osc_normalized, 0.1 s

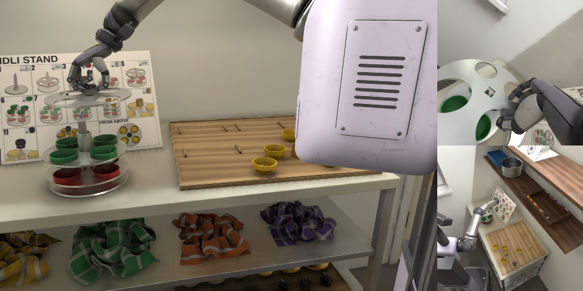R 621 -230 203, -14 22 -96, 85 52 0, 13, tips 14 21 92, 14 55 93, 5 37 54, -8 31 84. Base. Camera 91 471 384, 28 -89 -35, -95 -30 0

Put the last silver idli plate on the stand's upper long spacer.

[0.006, 0.005, -0.013, 0.000, 0.000, 0.000, 1.00, 0.000, 0.000, 0.000, 0.000, 0.000, 0.000, 0.000, 0.000, 0.000, 0.000, 0.000, 0.000, 0.000, 0.000, 0.000]
